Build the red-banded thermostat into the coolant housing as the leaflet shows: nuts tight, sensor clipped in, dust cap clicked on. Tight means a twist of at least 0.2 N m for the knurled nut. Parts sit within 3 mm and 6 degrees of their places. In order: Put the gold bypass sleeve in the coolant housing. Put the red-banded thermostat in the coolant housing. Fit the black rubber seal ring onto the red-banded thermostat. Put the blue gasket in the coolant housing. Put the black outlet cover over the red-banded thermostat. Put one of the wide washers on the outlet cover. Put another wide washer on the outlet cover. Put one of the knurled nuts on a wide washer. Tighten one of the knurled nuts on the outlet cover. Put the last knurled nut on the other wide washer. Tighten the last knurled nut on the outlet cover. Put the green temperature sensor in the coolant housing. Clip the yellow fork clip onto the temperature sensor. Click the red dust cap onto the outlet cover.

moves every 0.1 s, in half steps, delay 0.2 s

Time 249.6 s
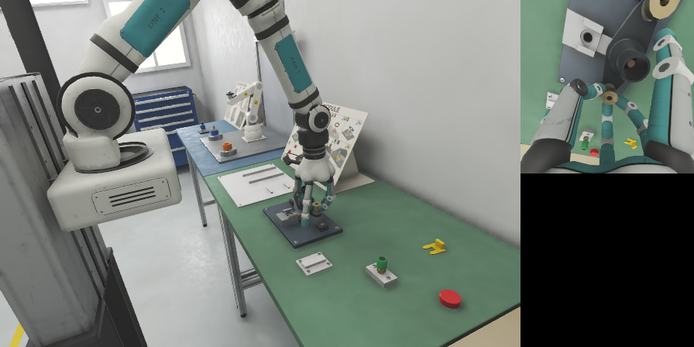C524 R528611437501600500598499481020t500482647i594469643m512517647r491513646l406469643e483459415

R504498501500522500500t500523486i498501501m486482488r510484489l503501501
R506498502501522498500t500524485i497501501m485482487
R506498502501522498500i499500500l502501501
R507498504501524498500i499500500m484483487
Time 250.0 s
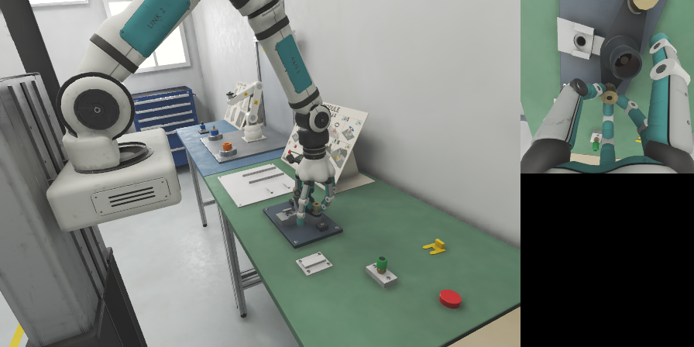C524 R528611436500600500594500466019t500482646i590471645m514515647r493513645l410471645e483459415

R509498505501524498500
R508498506501524498500m482484486r506483489
R509498508500520497500
R510498506500516497500
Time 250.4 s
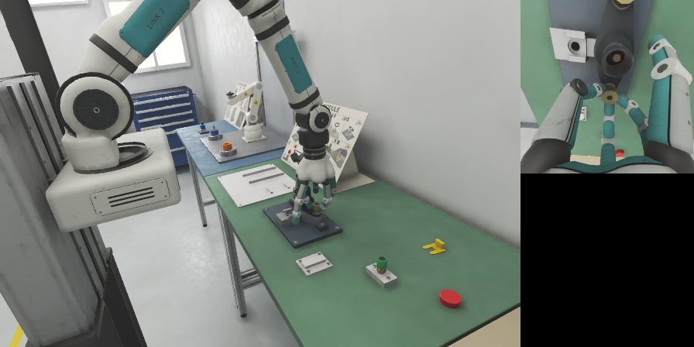C524 R528611436499600500588500452020t500482646i589471645m515514647r494514645l411471645e484459415

R510498506501512498500
R507498501501510498500t501525484m484486489r508481488
R506496500501510498500
R506496500501508498500
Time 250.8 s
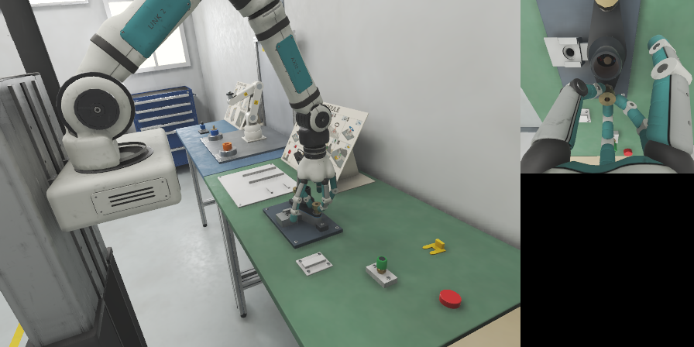C524 R529611437500600500583500445020t500481647i589471645m511514645r491515646l411471645e484459416

R507498501501512498500
R507498501501518498500
R507498501501522498500t501525484m486488490r509479487
R508498499501524498500
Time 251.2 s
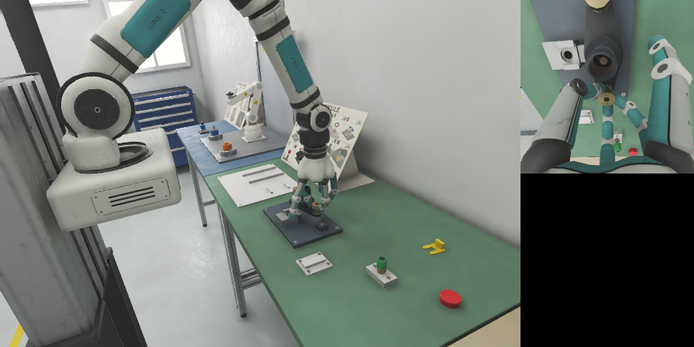C524 R529611438499600500579500438020t500481647i589471645m511513646r491515646l411471645e484460416

R508498499500520497500
R504498498t501526483m488491491
Rt501526483m489492492r510478485
hold
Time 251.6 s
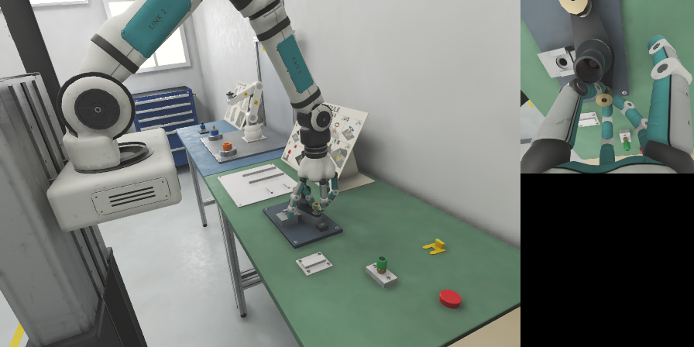C524 R530611438500600499571499429018t500481647i589471645m508512645r489515647l411471645e484460416

Rt501526483m490493493r511477485
R501498496t500514493m495496497r506488494
R498498496t500499500m500499500r501500500
R497498495m501500500r500501500
R494498495m500501500
R492498494t500500499m500501499r499500499
R491500492m500501499r499500500
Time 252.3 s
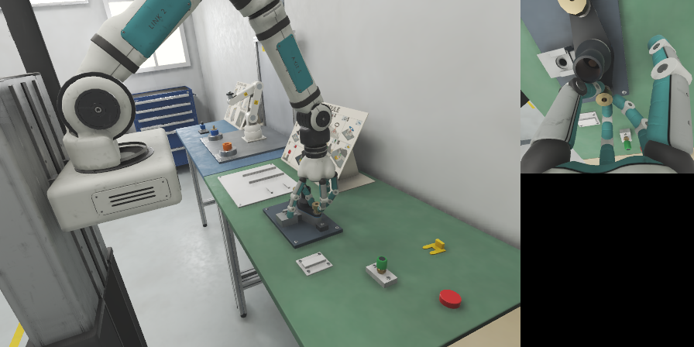C524 R530611438501600500570499429022t500478648i589471645m510512646r489516647l411471645e483459416

R492500494t500496499i502500499m501504499r496503500l498499499
Rt500494499i512496494m503507500r496505500l488496493
R497498497t500495500i513496492m503508500r497504500l484495490
Rt500499500i515495490l485495490
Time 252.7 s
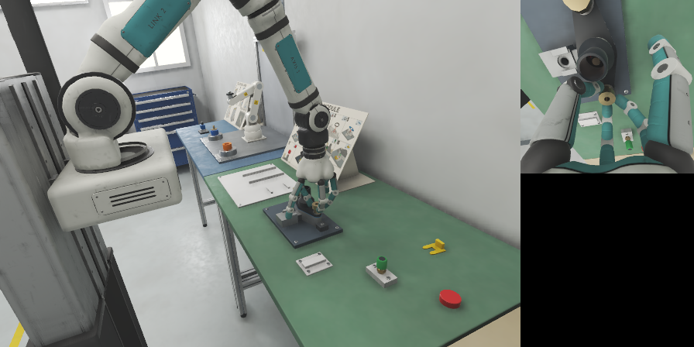C524 R529611437501600500570499429028t500476647i590471644m513516646r486518647l410471645e483459416

Ri511497492m501502501r500501500l489496492
R500486494t500500499i510497492m501500501r500501500l492497494
R502464488t500499500l494498495
R514458465i503499497l496499496
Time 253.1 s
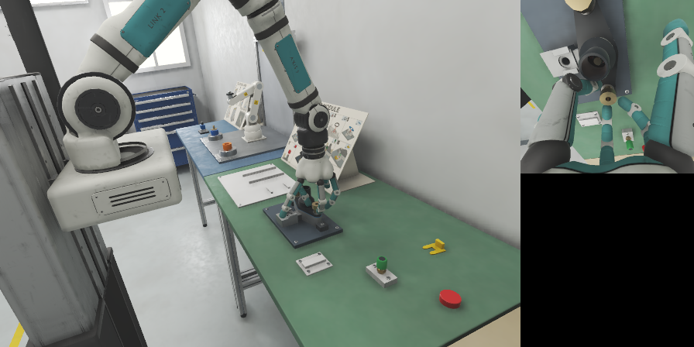C524 R528610437501600499570499429037t500474647i608465633m515522646r485521647l393465634e483458415

R534470426i504499496
R550490398502498501500i504499496
R557504386l499500499
R556512382500498500500l499500500
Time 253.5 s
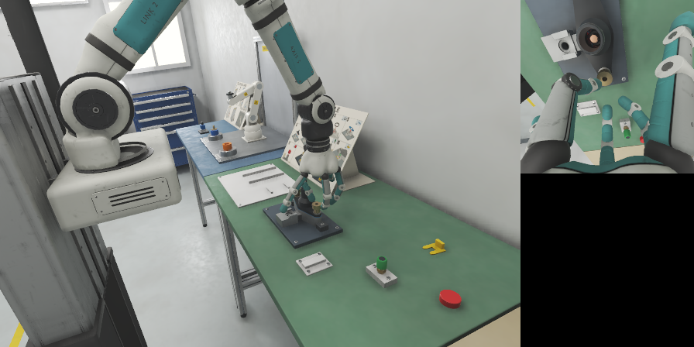C524 R534604427501600500570499429038t500473647i610464632m516522647r484522647l388464630e483455406

R554514383498498499500
R552514386498498499500
R551516391498498499500
R542518407498498499500
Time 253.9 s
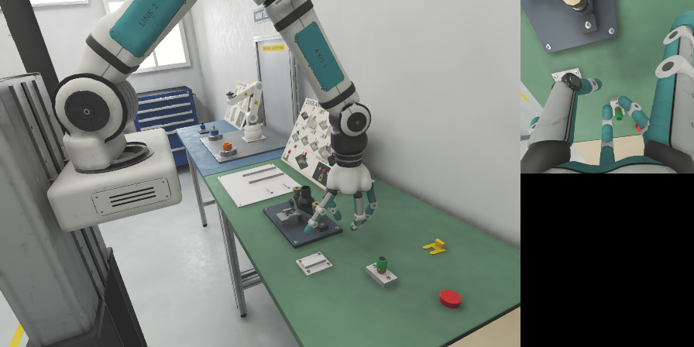C524 R546607402500600501572500430038t500473647i611465631m516522647r484522647l387463629e490460393

R530518434
R517514462
hold
hold
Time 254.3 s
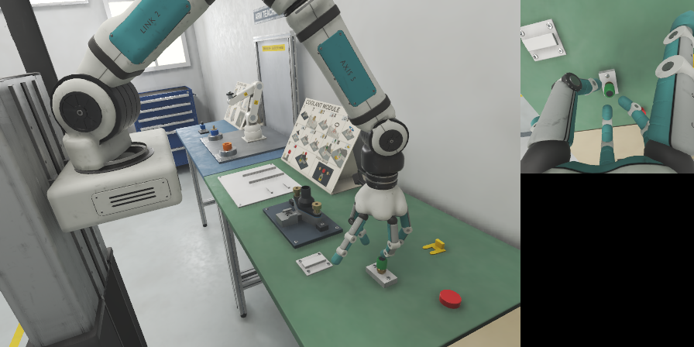C524 R555611384500600501572500431038t500473647i611465631m516522647r484522647l387463629e495466385

hold
R498498499
R498500499
R500508500
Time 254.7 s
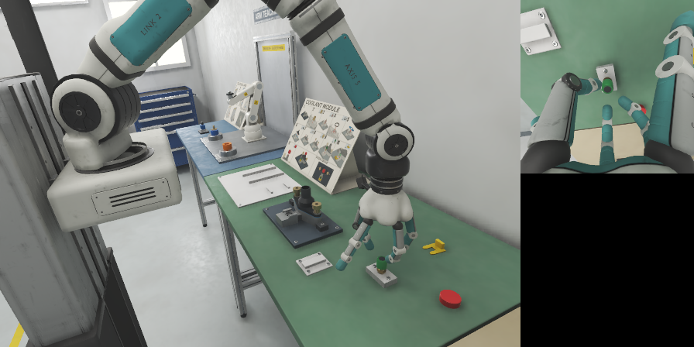C524 R555611384501600500572500431038t500473647i611465631m516522647r484522647l387463629e495466385

R499518502500498500500
R499524502
R500524500500500500500
R500520500
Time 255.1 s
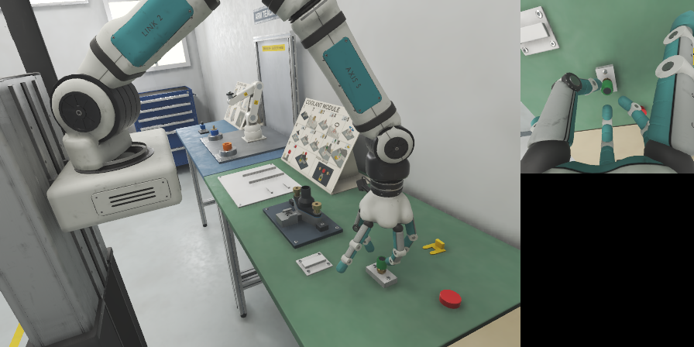C524 R555614384500600500573500432038t500473647i611465631m516522647r484522647l387463629e497468385

R498516499
R497508500
hold
hold
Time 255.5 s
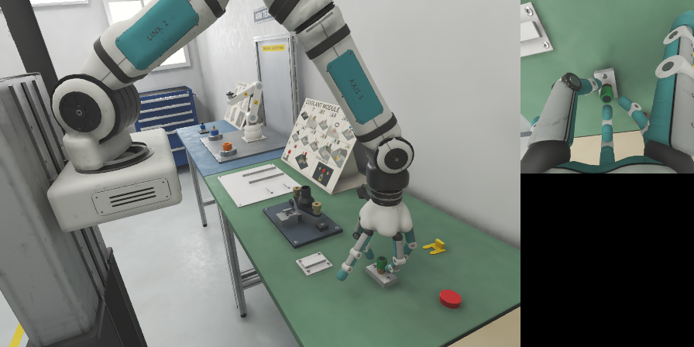C524 R556618384500600500573500431038t500473647i611465631m516522647r484522647l387463629e499471385

R498498499
Rt500502500i502499498m499499500r501498500
Rt500505500m497496500r503496500
Rt500505500r503496500
Rt500505500m497496500r503496500
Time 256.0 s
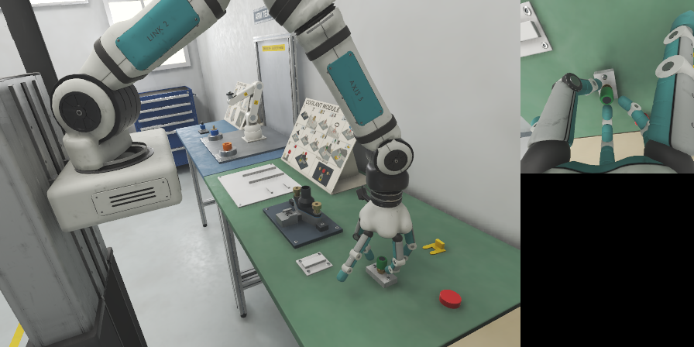C524 R556618384500600500573500431035t500475647i611464631m515521647r485520647l387463629e499471385

Rt500505500i502499498m497496500r503495500
Rt500505500m497496500r503495500
Rt500505500m497496500r503495500
Rt500505500m497495500r504495500
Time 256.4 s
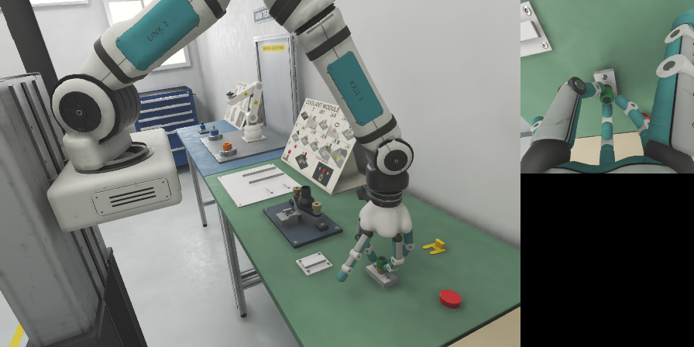C524 R555618384500600500573500431022t500481647i612464630m512516647r489515647l387463629e499471385

Rt500500499m497495500r501499500
Rt500503498m498498498r503497497
Rt500507496i499500501m497496496r504495496l502501502
Rt500510496i495502504m496496496r505494496l506502505
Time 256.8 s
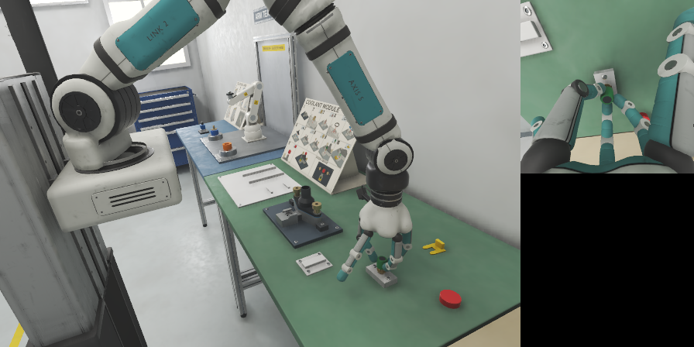C524 R555618384500600500573500431018t500481647i612464630m510513648r490513648l387463629e499471385

Rt500508496i493502506m497496497r504495497l507502506
Ri494502505l506502505
Ri494502505l506502505
Ri494502505r503494497l506502505
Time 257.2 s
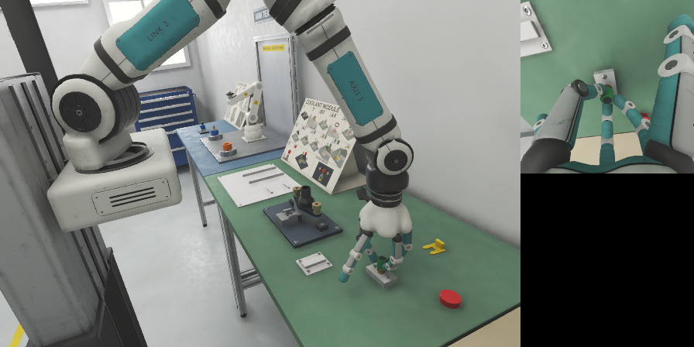C524 R555618384500600500573500431017t500483647i606465635m510514647r490513647l394466635e499471385

Ri494502504m496495497l506502504
Ri497501502
hold
Rr504494496l504501502
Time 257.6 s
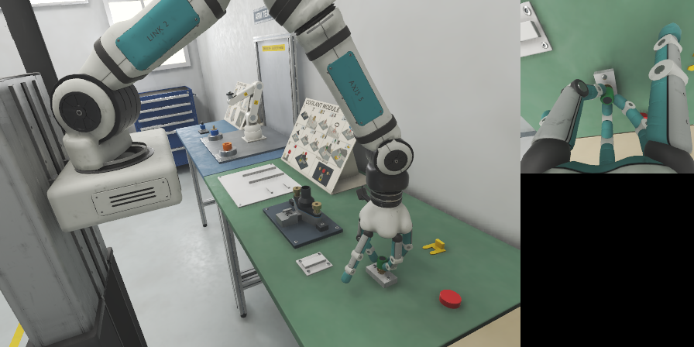C524 R555618384500600500573500431017t500483647i598468641m510514646r490513647l401468640e499471385

R497498500l506502503
Rt500508496r504493496l506502503
Rl505502503
Rm496494497l505501502
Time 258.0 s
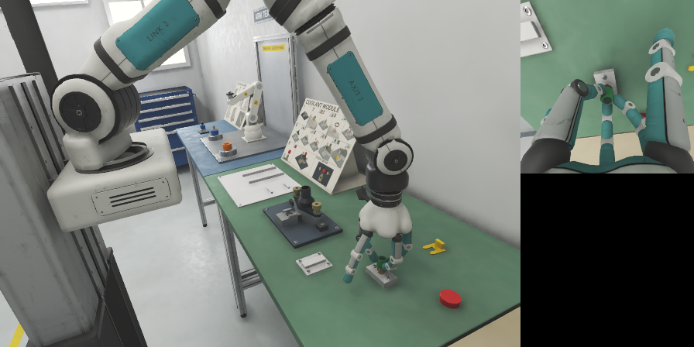C524 R555618384500600500573500431017t500483647i597469642m510514646r490513647l406470643e499471385

hold
R498486499r505493496
R498464499i503499498
R484444513500496500500t500509495m496494496
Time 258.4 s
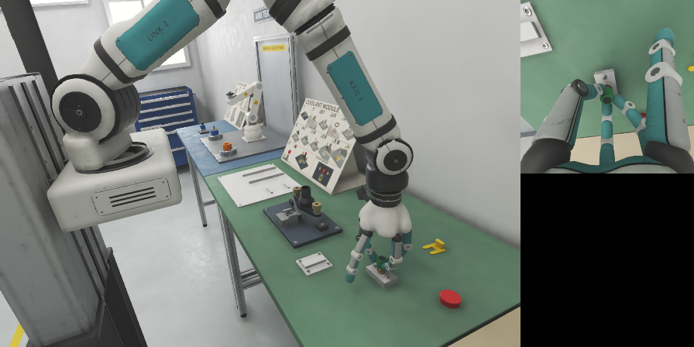C524 R555618384500600500573500431017t500483647i597469642m510514647r490513647l411471645e498470385

R459434533500490500500
R435442555500478500500
R415464572500462500500
R408484584499448502500
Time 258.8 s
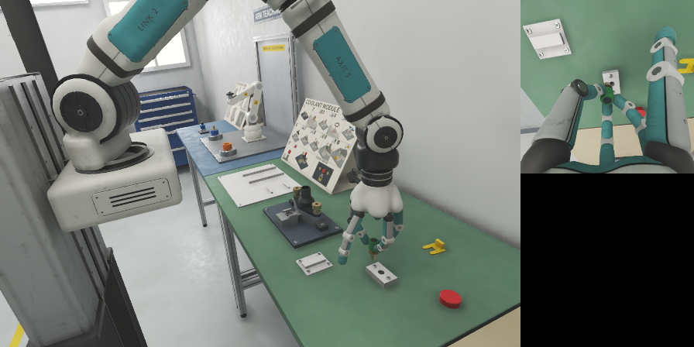C524 R548605390501600500578499438017t500483646i598468641m510514646r490513647l411471645e489459389

R411492590500440503500
R417494595502434501500
R422496599502432501500
R429496605502434501500
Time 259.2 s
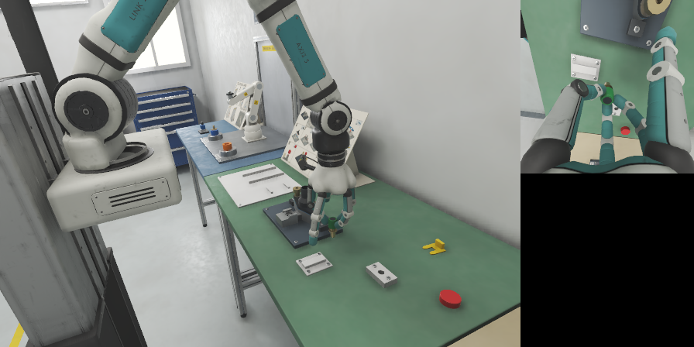C524 R529603410500600500597499477017t500483646i598468641m510514646r490513647l411471645e480451400

R437496612502438501500
R445498611500446500500
R450506605502454501500
R463516584502468501500
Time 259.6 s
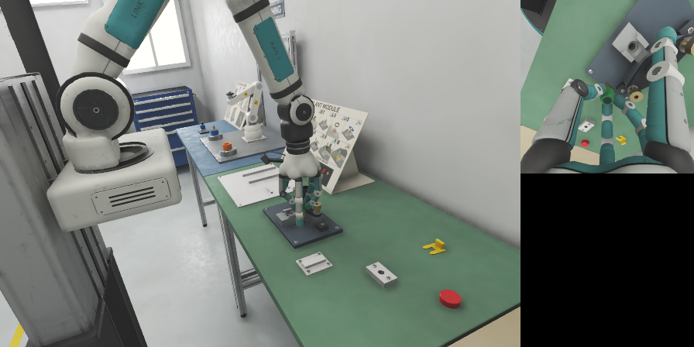C524 R514603433501600499597500523017t500484646i598468641m510514646r490513647l411471645e473449413

R479528550502486501500
R490526521
R498512506
hold
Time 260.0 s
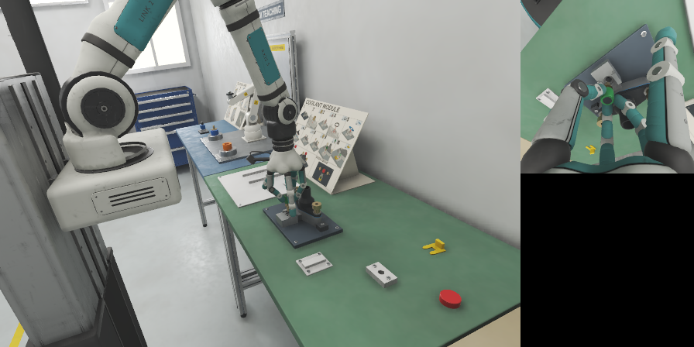C524 R509608446500600499593500537017t500484646i598468641m510514646r490513647l411471645e473453421

hold
hold
hold
hold
R501498496r504492496
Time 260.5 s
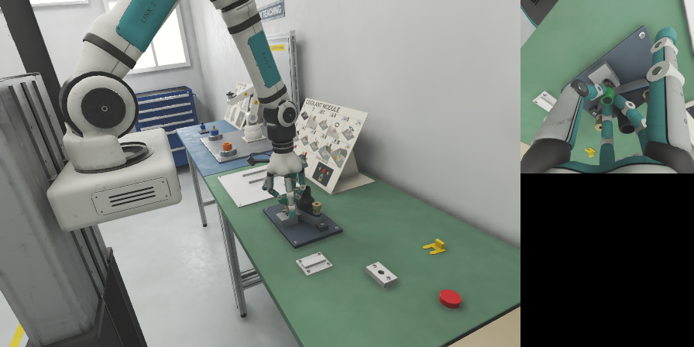C524 R509608446500600500593500537017t500484646i598468641m510514646r490513647l411471645e473453422

hold
hold
R497498497
hold
hold
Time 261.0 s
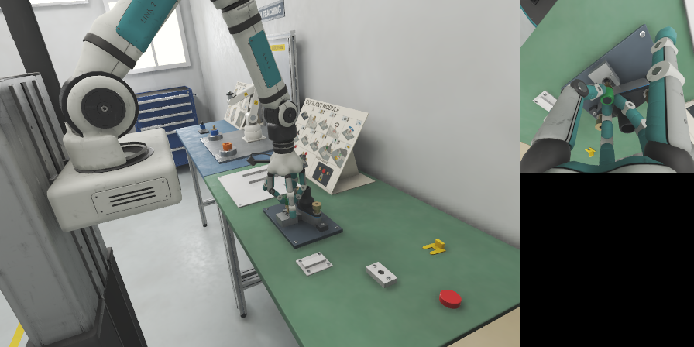C524 R509608446500600500593500537017t500483646i598468641m510514646r490513647l411471645e473453421

R498502496
R498504496501500498500
R498506496
R500508497
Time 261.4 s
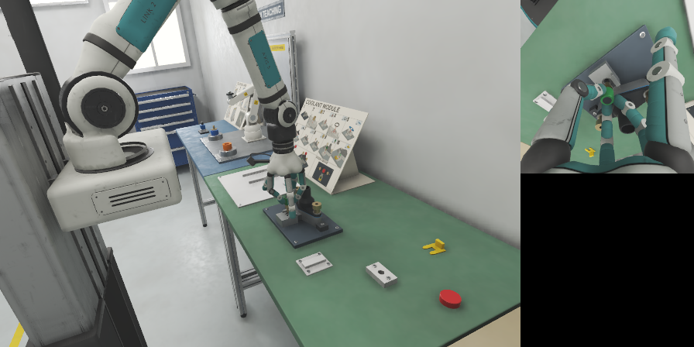C524 R509609446500600500593500537017t500483646i598468641m510514646r490513647l411471645e473453421

R500508497
R498508499
R498508499
R498508499
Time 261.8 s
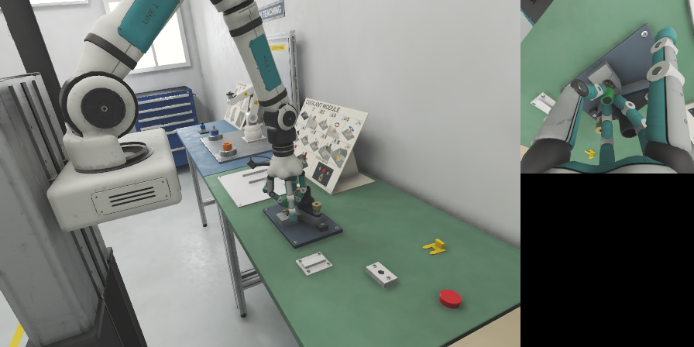C524 R509610446501600500593499537017t500483646i598468641m510514646r490513647l411471645e475455422

R500508497
R500508497
R500508497
R498508499
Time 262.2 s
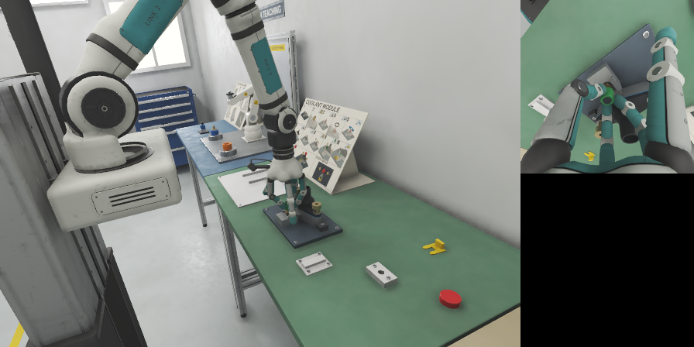C524 R509613446500600500593500537017t500483646i598468641m510514646r490513647l411471645e476456423

R498508499
R500506497
hold
hold
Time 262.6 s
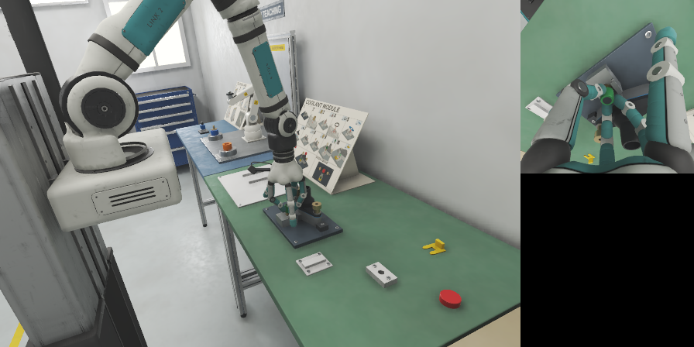C524 R509615446500600500593499537017t500483646i598468641m510514646r490513647l411471645e477458424

hold
R497500497500498500500t500504498i501500499m498497498r503496498
Rt500499500i501500500m499500500r500499500
Rm500501500r500501500
Rm501501500r499501500
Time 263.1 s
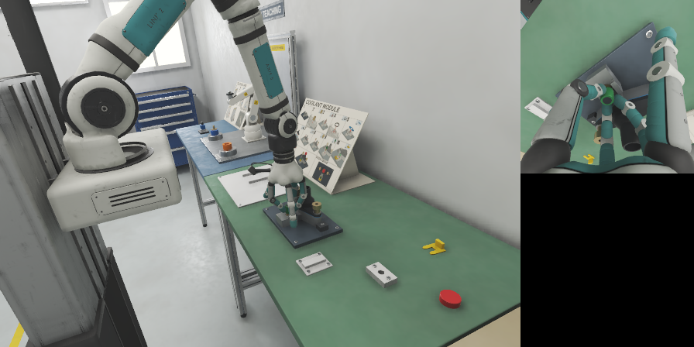C524 R509615446501600500593499537018t500483646i597469642m510514646r490513647l411471645e477458424

R500498497t500499500
R500498497m501501500r499501500l498500499
Rt500495500m503504500r497504500l497499499
Rt500495500i508497494m503504500r497505500l487496493
Ri510496492l484495491
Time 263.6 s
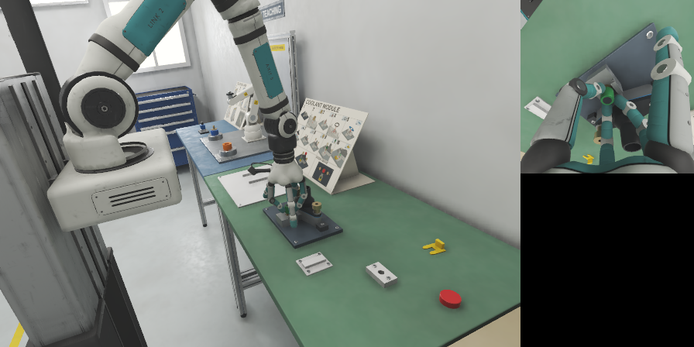C524 R509615446500600500593500537022t500481647i598468641m511515646r489515647l411471645e477458424

Ri509497493l485495490
R498494499i508498493l489497491
R498474499r500501499l495499496
R500448497i504499496l494498495
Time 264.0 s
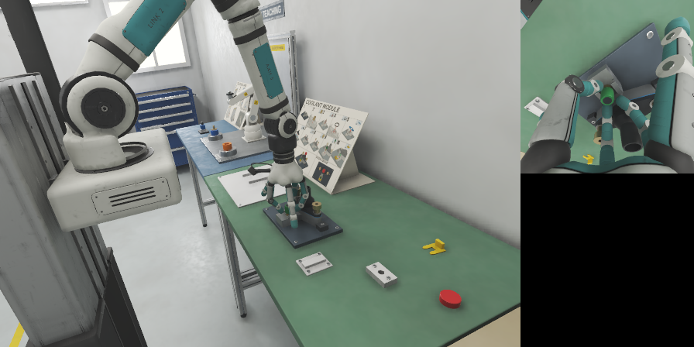C524 R509615446500600500593500537031t500476647i608465634m514519646r486519647l393465635e477457424

R509420492i502499498
R521406484500504500500
R554426470500524500500l497499497
R583460458502546501500
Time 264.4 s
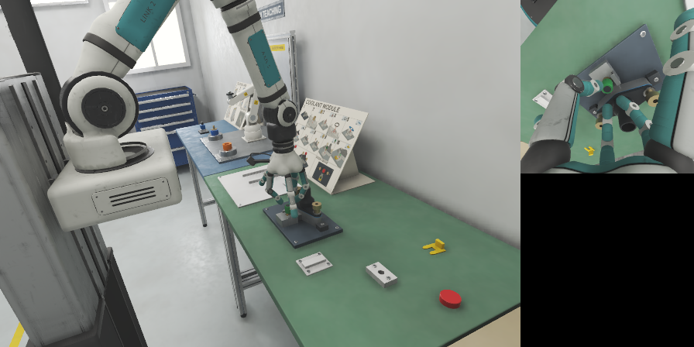C524 R510602445501600500593499537032t500476647i612464629m514519646r486520646l390464631e469448417

R591492454500562503500
R583510458499572502500
R574516463498576499500
R567518465498578499500
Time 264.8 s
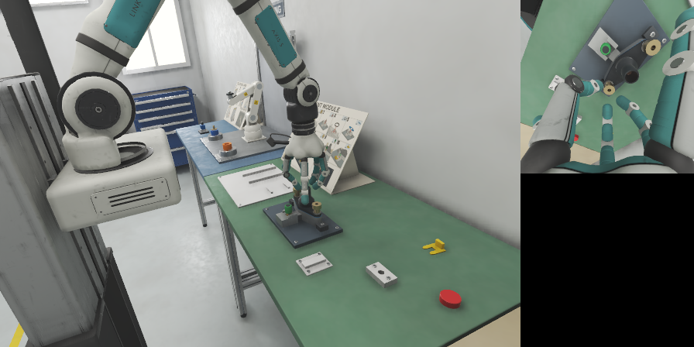C524 R527595437500600501600500501032t500476647i613463629m514519646r486520646l389464631e475450411

R565518466501578498500
R564518468501578498500
R558516468500576500500
R557516470500576500500
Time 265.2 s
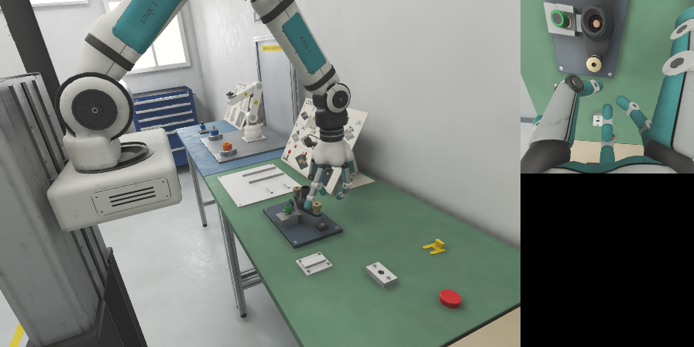C524 R543600430500600501584500445032t500476647i613463629m514519646r486520646l389464631e485457408

R557516470500578497500
R557516470500578497500
R557514470500578500500
R557514470500578500500
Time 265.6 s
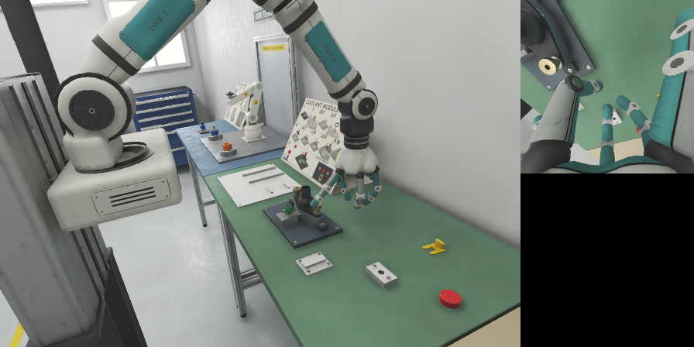C524 R555604424500600500539500408032t500476647i613463629m514519646r486520646l389464631e492464406

R557516470501576498500
R558516468501576498500
R561516468500578500500
R563518469498578499500
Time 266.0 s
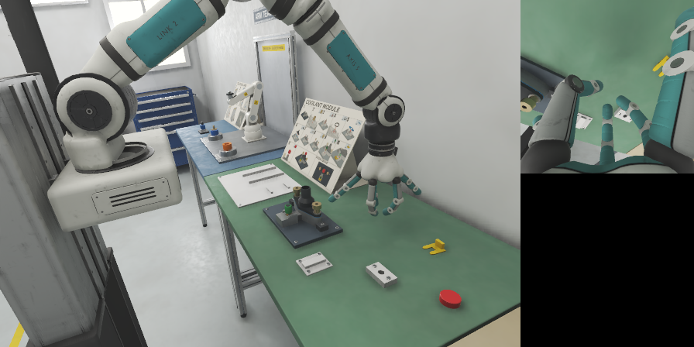C524 R568607418500600501482501402032t500476647i613463629m514519646r486520646l389464631e499473402

R564520468498576499500
R568520466500576500500
R574522463501576498500
R575524461500572497500
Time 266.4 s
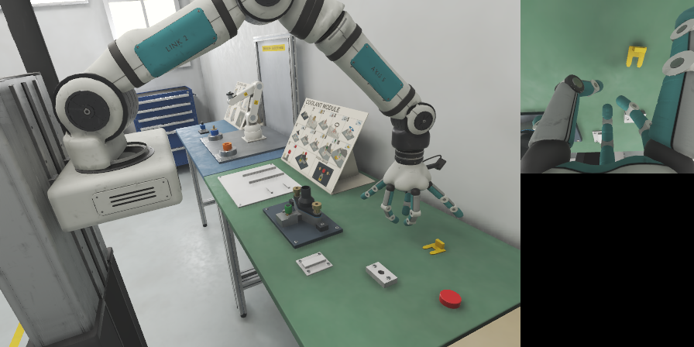C524 R583612411500600500431500428032t500476647i613463629m514519646r486520646l389464631e506486399

R561524468498552499500
R542522478500530500500
R523514488501514498500
hold
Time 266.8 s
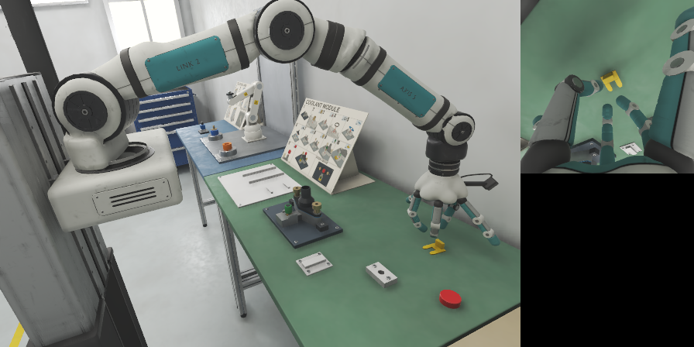C524 R598617404499600500406499466032t500476647i613463629m514519646r486520646l389464631e511503396

hold
R497496500498500499500
R497498500
hold
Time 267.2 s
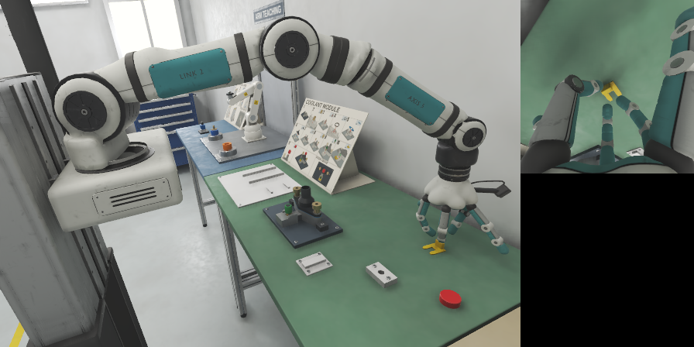C524 R600619403500600501405500469032t500476647i613463629m514519646r486520646l389464631e511505395

hold
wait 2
R496496502
hold
R497498500
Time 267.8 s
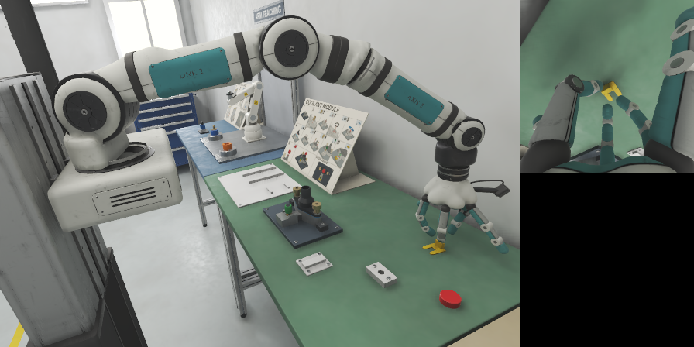C524 R600619404500600500405500469032t500476647i613463629m514519646r486520646l389464631e511504396

hold
hold
R496506499t500504500m498497500r501498500
R493516499t500502499m499499500r500499500
R493522499500498500500t500505498i497501502m498496499r502497499l500500499
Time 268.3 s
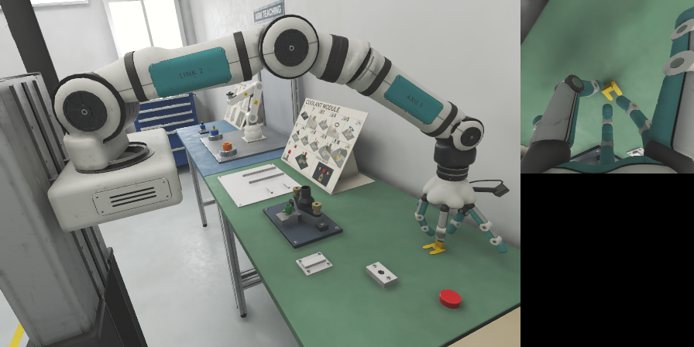C524 R599619404500600500405500469032t500476647i613463629m514519646r486520646l389464631e511504396

R496522499t500502500i501500500m499498500r501498500l498499498
R497518500t500501500i501500499m500499500r500499500
R497514500t500503499i499500501m498497499r502498499l498499498
R498508499t500500501i501500500m500500501r501499500l498500498
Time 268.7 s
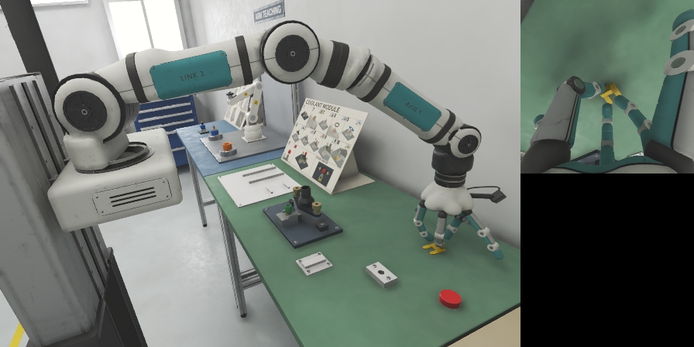C524 R599624404500600500405500469025t500480646i612464630m512516646r487517646l390464632e512508396

R498502499t500501500i500500501m499499500r501499500l499500499
Rt500498501i501500499m501501500r499501501
Rm500501500r500500501l497499497
Rt500501500m499499500l498499498
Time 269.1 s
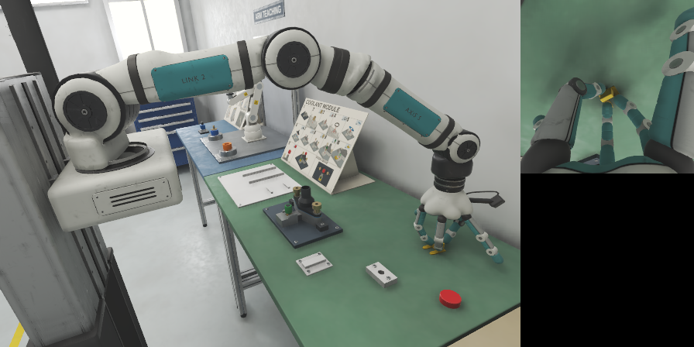C524 R599626404500600500405500469023t500481646i613463629m511515647r488516646l389464631e512509396

Rt500504500m497497500r503496500
Rt500505500m497496500
Rt500504500m497496500r503496500
Rt500505500m497496500r503496500
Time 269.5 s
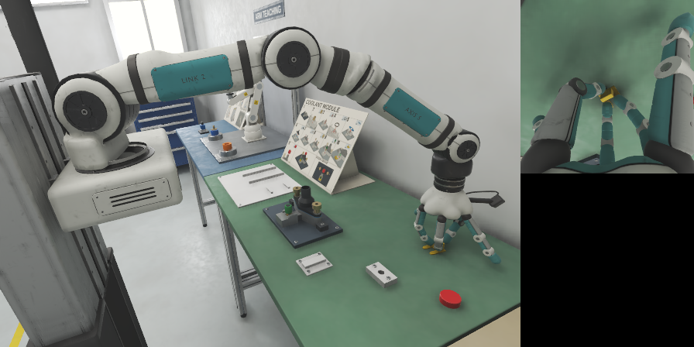C524 R599625404500600500405500469019t500483646i609465633m510514647r489515647l389464631e512509396

Rt500504500m497496500r503496500
Rt500505500m497496500r503495500
Rt500505500m497495500r503495500
Rt500501499m499498499r501498499
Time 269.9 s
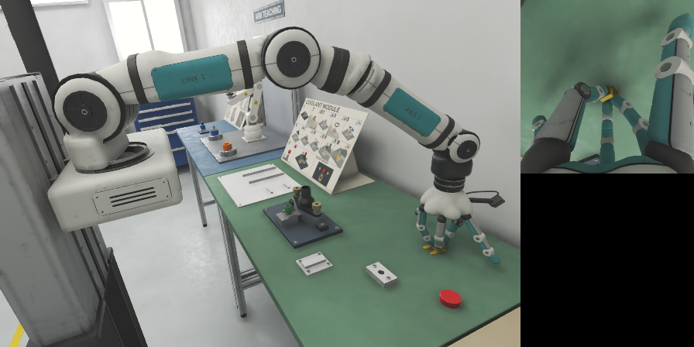C524 R599625404500600500405500469009t500488647i609465633m507510647r492511647l389464630e512509396

Rt500504496i503499497m497496496r503496496
Rt500508494i500499500m495494494r505494494l503501502
Rt500510495i497501503m495493495r505494495l506502505
Rt500509496i495502504m495494496l507503506
